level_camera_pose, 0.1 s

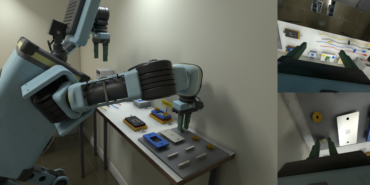R 212 370 742, 0 100 1, -84 0 -54, 26. L -190 119 980, 0 100 0, -54 0 84, 110. Base. Camera 402, 2 29 96, 100 -5 0
R553593435500600501416500446026 L452530495500600500446500584110 B500500500

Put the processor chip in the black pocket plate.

R553593436
